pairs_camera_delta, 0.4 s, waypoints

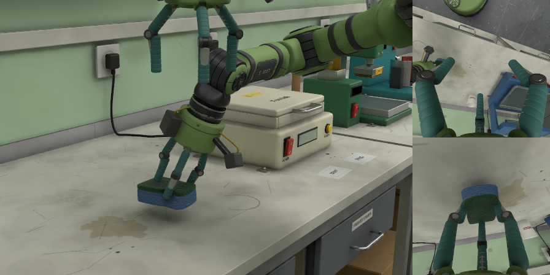R -62 85 1153, -39 85 34, -13 31 -94, 51. L -12 -80 829, -1 97 25, 15 25 -96, 102. Camera 436, 1 -97 -25

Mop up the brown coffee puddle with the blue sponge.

R: position x=+1 y=+3 z=+3 rotation rx=+0.1 ry=+0.1 rz=-0.1 grip=-1 | L: position x=+0 y=+0 z=+0
